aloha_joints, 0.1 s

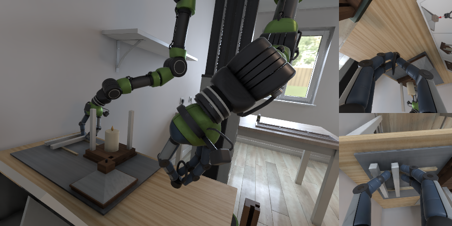R joints 35 -4 77 -31 -39 -99, 436 -468 31, 36 5 -93, -3 100 4, 21, tips 0 -20 146, 12 19 147, -12 19 147. L joints -7 26 54 43 -60 131, 621 57 129, -17 -23 -96, 69 -72 4, 5, tips 0 10 145, 12 -12 148, -12 -11 147. Torso joints 813. Base. Camera 907 157 314, -88 -42 -20, -45 89 11
[-0.116, 0.461, 0.941, 0.758, -1.048, 2.281, 0.04, 0.000, 0.010, 0.145, 0.012, -0.012, 0.148, -0.012, -0.011, 0.147, 0.603, -0.066, 1.345, -0.547, -0.686, -1.736, 0.17, 0.000, -0.020, 0.146, 0.012, 0.019, 0.147, -0.012, 0.019, 0.147, 0.813, 0.000, 0.000, 0.000]

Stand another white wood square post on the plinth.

[-0.116, 0.463, 0.938, 0.757, -1.048, 2.281, 0.00, 0.000, -0.020, 0.126, 0.012, 0.015, 0.133, -0.012, 0.015, 0.133, 0.602, -0.061, 1.324, -0.561, -0.671, -1.719, 0.17, 0.000, -0.020, 0.146, 0.012, 0.019, 0.147, -0.012, 0.019, 0.146, 0.813, 0.000, 0.000, 0.000]
